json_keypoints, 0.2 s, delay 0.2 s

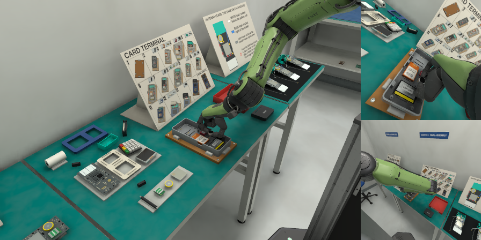R 220 -452 848, 0 0 -100, 19 -98 0, 7, tips 17 31 107, 18 61 108, 7 45 64, -10 42 57. Base. Camera 797 67 1443, -53 -63 -57, -76 65 0
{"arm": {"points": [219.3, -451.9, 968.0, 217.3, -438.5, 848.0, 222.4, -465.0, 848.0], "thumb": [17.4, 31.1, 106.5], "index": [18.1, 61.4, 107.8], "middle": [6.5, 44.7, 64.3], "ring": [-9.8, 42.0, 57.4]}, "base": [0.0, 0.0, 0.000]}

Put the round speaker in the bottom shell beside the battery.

{"arm": {"points": [219.2, -452.5, 963.1, 217.9, -442.6, 843.1, 221.7, -462.2, 843.1], "thumb": [17.0, 33.1, 105.5], "index": [19.0, 56.4, 105.1], "middle": [6.6, 44.8, 64.3], "ring": [-9.8, 42.0, 57.3]}, "base": [0.1, 0.0, 0.000]}
